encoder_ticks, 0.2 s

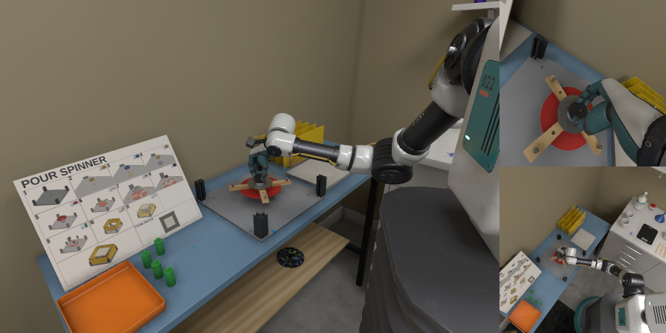R joints 9 34 90 9 -71 43, 468 -510 101, 1 1 -100, 76 -65 0, 28, tips 17 26 124, 24 68 126, 6 70 125, -10 42 56, -22 42 51. Torso joints 442. Base. Camera 229 357 573, 27 -86 -44, -96 -28 -5
2154,2437,3076,2154,1235,2537,28,17,26,124,24,68,126,6,70,125,-10,42,56,-22,42,51,442,0,0,2048

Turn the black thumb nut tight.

2235,2347,3000,1959,1095,2755,13,17,44,119,22,54,122,6,58,121,-10,42,56,-22,42,51,442,0,0,2048
